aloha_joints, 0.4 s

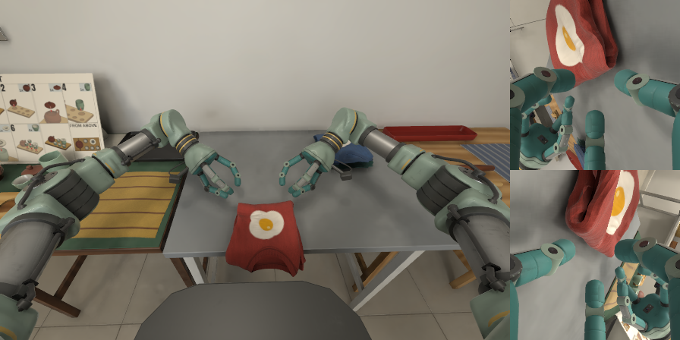R joints 75 32 -72 65 -90 118 71, 504 -114 65, -48 68 -56, 1 64 77, 38, tips 0 -27 147, 23 14 147, -24 13 147. L joints 75 27 -71 65 -88 112 78, 505 58 65, -47 -68 -56, 0 63 -77, 38, tips 0 27 147, 24 -14 147, -24 -14 147. Torso joints 243. Base. Camera 111 -2 485, 74 -2 -67, -3 -100 0
[1.301, 0.468, -1.241, 1.139, -1.541, 1.961, 1.368, 0.27, 0.000, 0.027, 0.147, 0.024, -0.014, 0.147, -0.024, -0.014, 0.147, 1.308, 0.562, -1.253, 1.126, -1.565, 2.064, 1.248, 0.27, 0.000, -0.027, 0.147, 0.023, 0.014, 0.147, -0.024, 0.013, 0.147, 0.243, 0.000, 0.000, 0.000]

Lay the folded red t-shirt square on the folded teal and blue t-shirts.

[1.319, 0.488, -1.229, 1.171, -1.554, 1.933, 1.364, 0.27, 0.000, 0.026, 0.147, 0.024, -0.014, 0.147, -0.024, -0.014, 0.147, 1.324, 0.584, -1.234, 1.159, -1.575, 2.029, 1.242, 0.27, 0.000, -0.027, 0.147, 0.023, 0.014, 0.147, -0.024, 0.014, 0.147, 0.243, 0.000, 0.000, 0.000]
